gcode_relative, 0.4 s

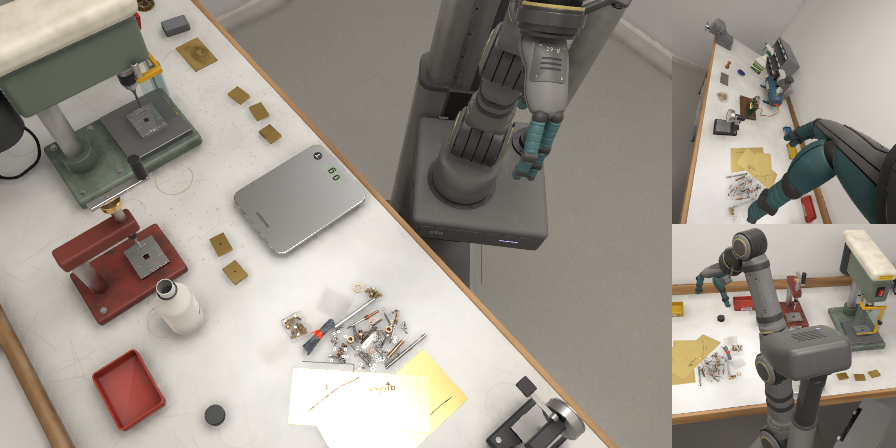R 338 -39 455, 0 0 -100, 100 0 0, 81, tips 13 -10 103, 18 89 104, 3 90 105. Camera 746 -218 953, -47 -4 -88, -12 99 2

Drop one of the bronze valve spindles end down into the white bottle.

G91 G1 X0.6 Y0.0 Z-0.2 A0.0 B0.0 C0.0 S71.8
M100 (index) -4.0 0.0 0.0
M100 (middle) 0.0 -37.2 -12.0
